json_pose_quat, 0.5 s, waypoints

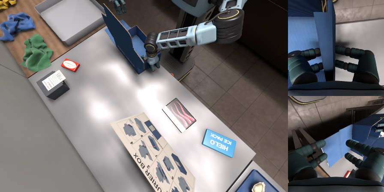R 364 -285 881, 17 63 -76, 20 73 65, 41, tips 19 -29 113, 19 28 113, -19 29 113, -19 -29 113. L 475 127 834, -1 -1 -100, 10 99 -1, 3, tips 19 3 104, 19 -16 105, -19 -16 105, -19 3 102. Base. Camera 790 436 1577, -19 -24 -95, -74 67 -2
{"right": {"position": [0.364, -0.285, 0.881], "rotation": [0.048, 0.124, 0.930, 0.344], "gripper": 0.041, "thumb": [0.019, -0.029, 0.113], "index": [0.019, 0.028, 0.113], "middle": [-0.019, 0.029, 0.113], "ring": [-0.019, -0.029, 0.113]}, "left": {"position": [0.475, 0.127, 0.834], "rotation": [0.003, -0.052, -0.999, 0.003], "gripper": 0.003, "thumb": [0.019, 0.003, 0.104], "index": [0.019, -0.016, 0.105], "middle": [-0.019, -0.016, 0.105], "ring": [-0.019, 0.003, 0.102]}, "base": [0.000, 0.000, 0.000]}

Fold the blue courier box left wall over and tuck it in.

{"right": {"position": [0.353, -0.344, 0.757], "rotation": [0.067, 0.141, 0.895, 0.418]}, "left": {"position": [0.474, 0.126, 0.826], "rotation": [0.007, -0.053, -0.999, -0.001], "gripper": 0.000, "thumb": [0.019, -0.002, 0.101], "index": [0.019, -0.006, 0.098], "middle": [-0.019, -0.004, 0.097], "ring": [-0.019, -0.007, 0.097]}}
